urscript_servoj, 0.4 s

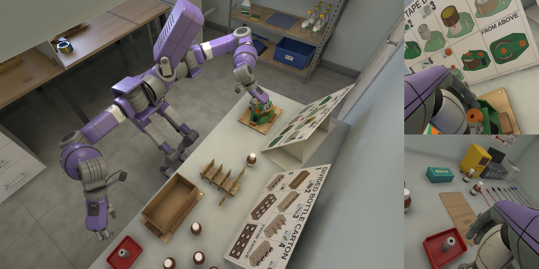R joints 143 95 -78 93 61 -94 45, 419 -619 177, 0 0 -100, 57 -82 0, 40, tips 15 20 125, 23 74 125, 6 74 125, -10 40 66. L joints 146 55 -101 121 66 -82 81, 543 193 97, 0 0 -100, -97 -24 0, 18, tips 15 -30 124, 24 -62 125, 6 -63 125, -10 -43 56. Torso joints 259. Base. Camera 794 -569 935, -38 46 -81, 80 60 -3
servoj([2.4896, 1.6555, -1.3536, 1.6308, 1.0658, -1.6390, 0.7833]) # right
rq_move(150) # right
set_thumb([0.015, 0.020, 0.125]) # right
set_index([0.023, 0.074, 0.125]) # right
set_middle([0.006, 0.074, 0.125]) # right
set_ring([-0.010, 0.040, 0.066]) # right
servoj([2.5550, 0.9549, -1.7626, 2.1037, 1.1495, -1.4344, 1.4219]) # left
rq_move(208) # left
set_thumb([0.015, -0.030, 0.124]) # left
set_index([0.024, -0.062, 0.125]) # left
set_middle([0.006, -0.063, 0.125]) # left
set_ring([-0.010, -0.043, 0.056]) # left
set_torso([0.259])
set_base([0.000, 0.000, 0.0000])

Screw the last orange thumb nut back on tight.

servoj([2.4891, 1.6547, -1.3543, 1.6294, 1.0658, -1.6381, 0.7832]) # right
set_middle([0.006, 0.073, 0.125]) # right
servoj([2.5101, 1.0703, -1.7232, 2.0796, 1.2477, -1.1775, 0.9235]) # left
rq_move(248) # left
set_thumb([0.017, -0.055, 0.114]) # left
set_index([0.022, -0.049, 0.120]) # left
set_middle([0.005, -0.049, 0.119]) # left
